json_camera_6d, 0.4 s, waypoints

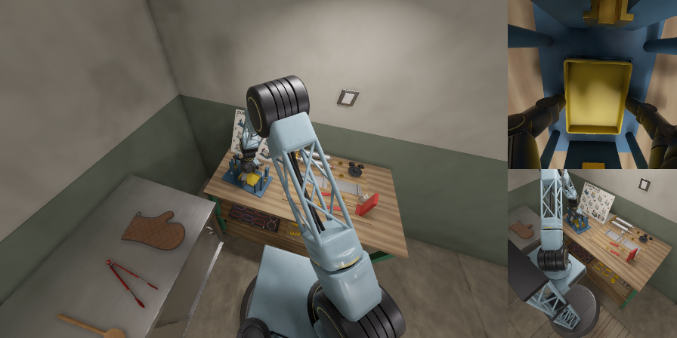R -31 48 1066, -2 60 80, 49 -69 53, 85, tips 0 -50 177, 30 125 157, 0 58 179, -30 125 157. Base. Head 17 52. Camera 1775, 1 -62 -79
{"arm": {"position": [-0.031, 0.048, 1.066], "rotation": [-0.873, -0.398, 0.283, 0.488, -0.690, 0.535], "gripper": 0.085, "thumb": [0.000, -0.050, 0.177], "index": [0.030, 0.125, 0.157], "middle": [0.000, 0.058, 0.179], "ring": [-0.030, 0.125, 0.157]}, "base": [0.000, 0.000, 0.000], "head": [0.289, 0.901]}

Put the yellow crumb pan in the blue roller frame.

{"arm": {"position": [-0.030, 0.047, 1.065], "rotation": [-0.873, -0.399, 0.282, 0.488, -0.690, 0.534], "gripper": 0.088, "thumb": [0.000, -0.051, 0.177], "index": [0.030, 0.124, 0.158], "middle": [0.000, 0.059, 0.179], "ring": [-0.030, 0.124, 0.158]}, "base": [0.000, 0.000, 0.000], "head": [0.287, 0.901]}
